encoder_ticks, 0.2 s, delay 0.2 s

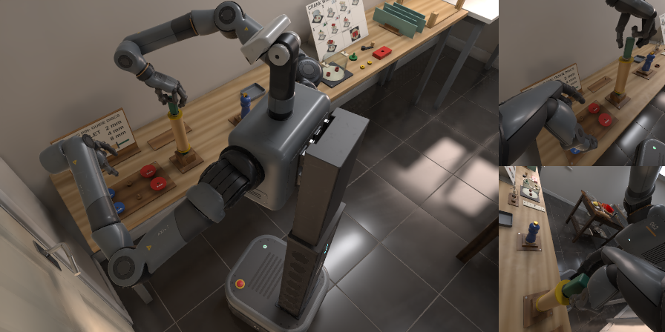R joints 110 32 -113 61 -43 109 11, 514 -55 1137, -1 1 -100, -88 -47 0, 43, tips 17 17 124, 26 77 124, 6 76 125, -13 40 66. L joints 20 63 -5 113 95 -79 7, 519 246 1098, -30 -31 -90, -81 58 7, 46, tips 17 -3 123, 27 -89 125, 6 -44 75, -13 -40 66. Torso joints 739. Base. Camera -250 593 1974, 35 -51 -78, -84 -54 -2
3298,2410,760,2747,1554,3291,2172,43,17,17,124,26,77,124,6,76,125,-13,40,66,2280,2769,1986,3329,3132,1144,2129,46,17,-3,123,27,-89,125,6,-44,75,-13,-40,66,739,0,0,2048

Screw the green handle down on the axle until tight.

3377,2422,783,2902,1296,3238,1764,44,17,17,124,26,76,124,6,76,125,-13,40,66,2280,2769,1986,3329,3132,1144,2129,47,17,-3,124,27,-89,125,6,-44,75,-13,-40,66,739,0,0,2048
